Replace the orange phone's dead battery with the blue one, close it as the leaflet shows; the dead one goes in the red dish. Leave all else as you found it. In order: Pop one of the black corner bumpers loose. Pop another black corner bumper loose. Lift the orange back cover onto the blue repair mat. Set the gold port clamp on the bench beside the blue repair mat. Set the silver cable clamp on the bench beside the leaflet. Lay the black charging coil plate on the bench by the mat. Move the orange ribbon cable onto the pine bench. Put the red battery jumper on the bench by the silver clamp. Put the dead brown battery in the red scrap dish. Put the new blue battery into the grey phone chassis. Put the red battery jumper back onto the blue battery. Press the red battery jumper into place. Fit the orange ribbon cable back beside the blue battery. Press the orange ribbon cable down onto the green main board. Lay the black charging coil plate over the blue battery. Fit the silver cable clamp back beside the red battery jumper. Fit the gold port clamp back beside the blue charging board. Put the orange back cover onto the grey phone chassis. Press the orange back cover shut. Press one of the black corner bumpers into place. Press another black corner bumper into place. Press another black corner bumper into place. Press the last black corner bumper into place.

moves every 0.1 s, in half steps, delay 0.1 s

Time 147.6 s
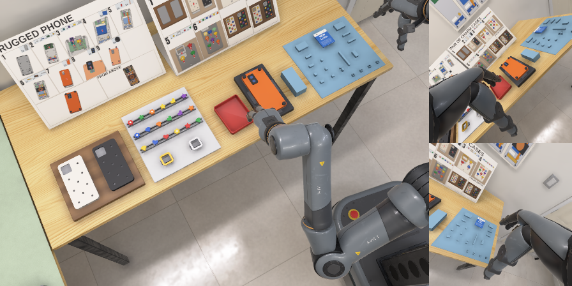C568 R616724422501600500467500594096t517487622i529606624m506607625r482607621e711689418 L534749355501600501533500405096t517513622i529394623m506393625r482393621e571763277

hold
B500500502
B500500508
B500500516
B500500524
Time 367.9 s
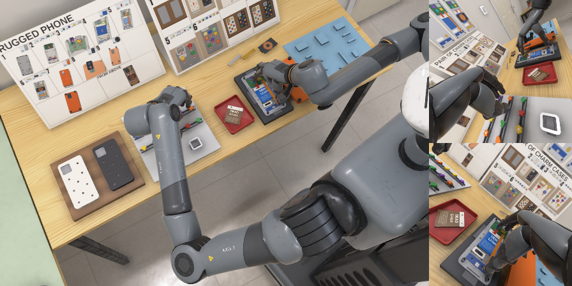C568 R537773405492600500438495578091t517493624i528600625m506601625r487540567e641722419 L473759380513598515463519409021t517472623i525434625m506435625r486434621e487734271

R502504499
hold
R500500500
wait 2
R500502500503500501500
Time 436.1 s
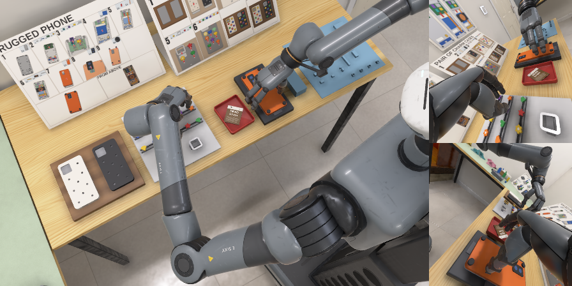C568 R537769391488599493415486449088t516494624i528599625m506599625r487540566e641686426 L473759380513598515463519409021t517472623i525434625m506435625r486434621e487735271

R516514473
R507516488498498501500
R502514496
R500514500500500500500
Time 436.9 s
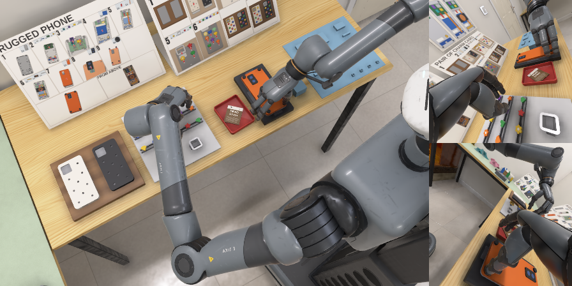C568 R538772387488599494415487449090t516492623i528599625m506599625r487540566e641689427 L474759380513598515463519409021t517472623i525434625m506435625r486434621e487735271

Rt502504501
hold
Rt502505502
hold
Rt502506502
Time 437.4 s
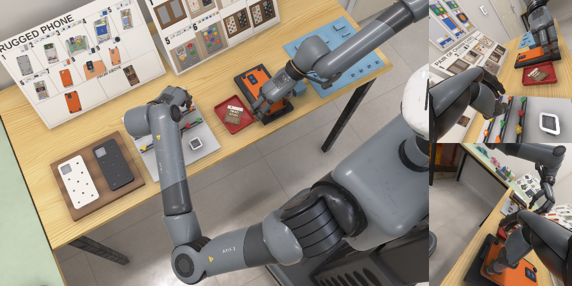C568 R538772387489599495415488449090t516493623i528599625m506599625r487540566e641689427 L474759380513598515463519409021t517472623i525434625m506435625r486434621e487735271

hold
R504514502
R503508501t502506501
R496502498
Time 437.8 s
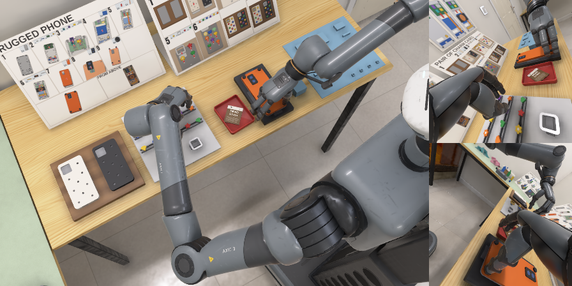C568 R539772388489599495415488449088t516495624i528599625m506599625r487540566e641689426 L474759380513598515463519409021t517472623i525434625m506435625r486434621e487735271

R487498492t503505501
R466492477
R444488465
R443494468t500503501
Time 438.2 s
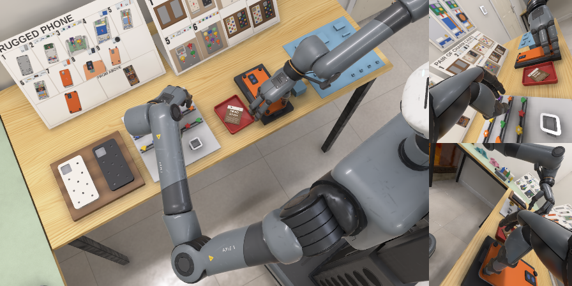C568 R534771384488599493415487449086t519497624i528599625m506599625r487540566e635692427 L474759381513598515463519409021t517472623i525434625m506435625r486434621e487735271

R460500476t498497499
R481506489
R496510498
R500512500
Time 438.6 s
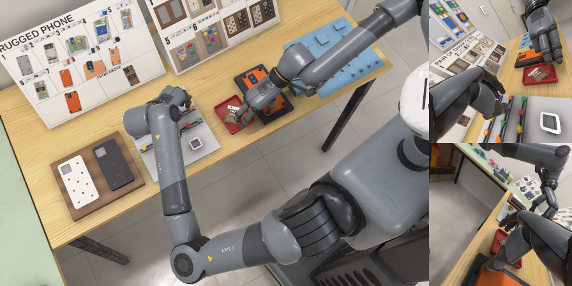C568 R526771380488599493415486449086t517496624i528599625m506599625r487540566e630695427 L473759380513598515463519409021t517472623i525434625m506435625r486434621e487735271

R500514500t500499500
R501518502t500499500
R501522502
R502522503
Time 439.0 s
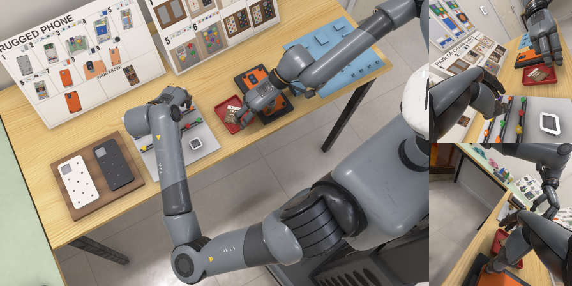C568 R526772380488599494415486449089t517494623i528599625m506599625r487540566e629697427 L474759380513598515463519409021t517472623i525434625m506435625r486434621e487735271

hold
Rt500501501
Rt500501501
hold
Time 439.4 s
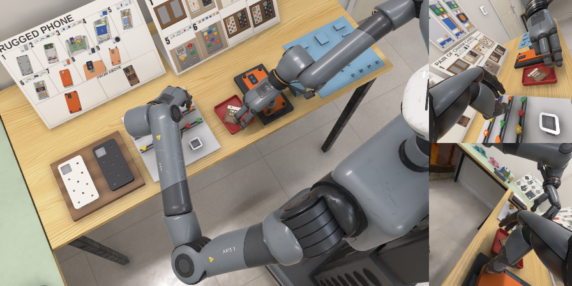C568 R526772380489599494415488449089t517494624i528599625m506599625r487540566e629696427 L474759380513598515463519409021t517472623i525434625m506435625r486434621e487735271

hold
R503514505t501499500i500503500m500502500
R503510505t501498499m500503500
R502504503t501497499
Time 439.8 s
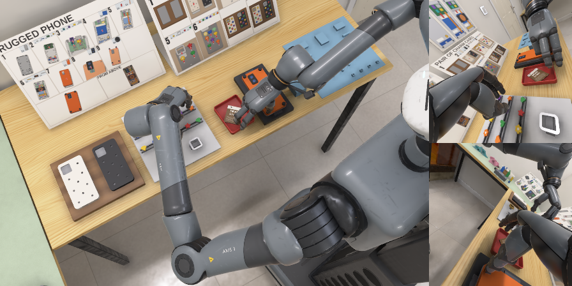C568 R526772380489599494415488449089t517495624i529601625m506600625r487540566e629696427 L474759380513598515463519409021t517472623i525434625m506435625r486434621e487735271

R502496503t500496499
R502484503t500496499
R502474506e506474501
R499470524
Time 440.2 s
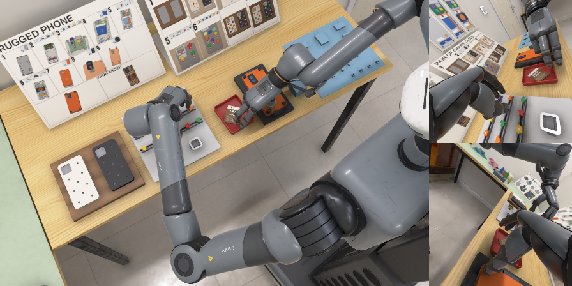C568 R526770380488599493415486449094t517491623i529602625m506602625r487540566e630693427 L473759381513598515463519409021t517472623i525434625m506435625r486434621e487734271

R495474544t500501500
R493480559
R493482567
R493480569
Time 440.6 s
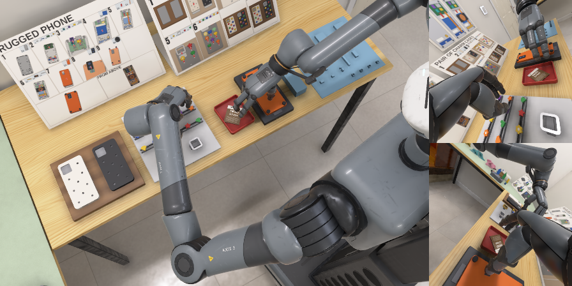C568 R525764391487599493415486449094t517492623i529602625m506602625r487540566e631685427 L473759380513598515463519409021t517472623i525434625m506435625r486434621e487734271

R493480567
R495480565
R493482567
R492482568
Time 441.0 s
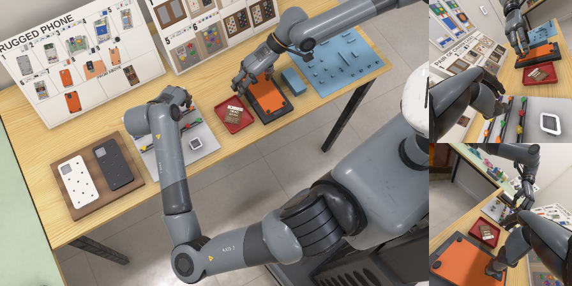C568 R524760406487599493415485449094t517492623i529602625m506602625r487540566e633686427 L473759380513598515463519409021t517472623i525434625m506435625r486434621e487734271

R493482567
R493480567e491502501
R493482562
R495488539
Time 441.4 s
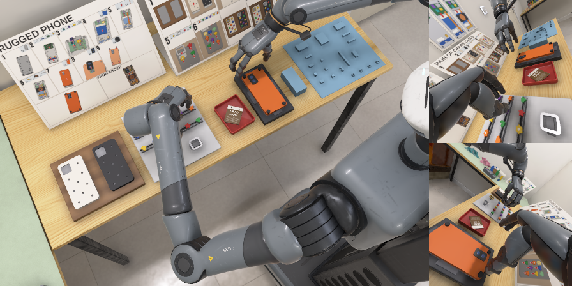C568 R522756420487599493415485449094t517492623i529602625m506602625r487540566e632687427 L473759380513598515463519409021t517472623i525434625m506435625r486434621e487734271

hold
hold
hold
hold
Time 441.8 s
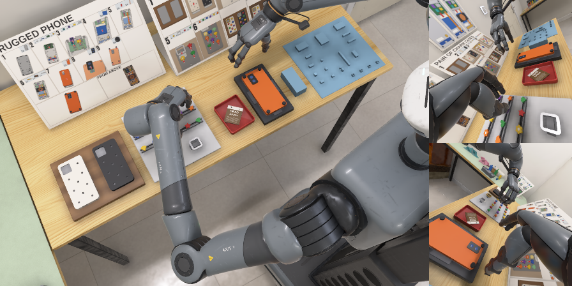C568 R522755424488599493415486449094t517492623i529602625m506602625r487540566e632688427 L473759380513598515463519409021t517472623i525434625m506435625r486434621e487734271

hold
hold
hold
hold
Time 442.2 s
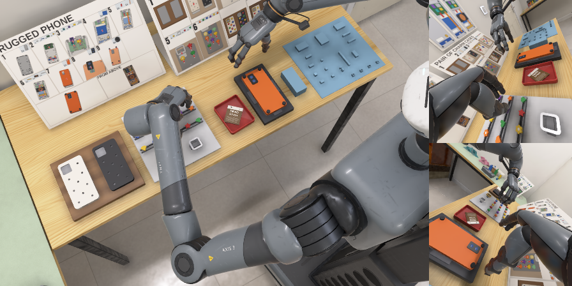C568 R522755424488599493415486449094t517492623i529602625m506602625r487540566e632687427 L473759380513598515463519409021t517472623i525434625m506435625r486434621e487734271

hold
hold
hold
hold
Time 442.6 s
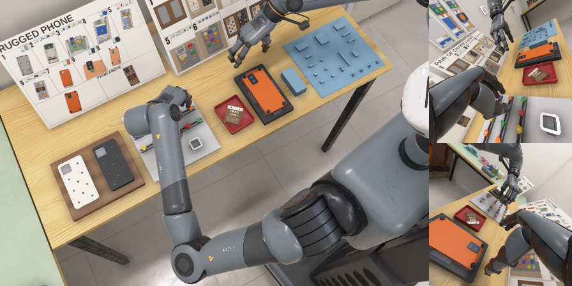C568 R522755423488599493415486449094t517492623i529602625m506602625r487540566e632687427 L473759380513598515463519409021t517472623i525434625m506435625r486434621e487734271

done
